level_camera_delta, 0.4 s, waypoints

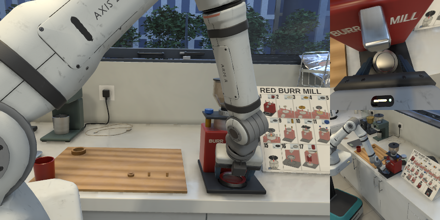R 199 322 631, 9 82 57, 99 0 -14, 74. Base. Camera 1158, 0 21 98, 100 -2 0

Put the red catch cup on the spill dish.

R500496495500500500513 B500500500
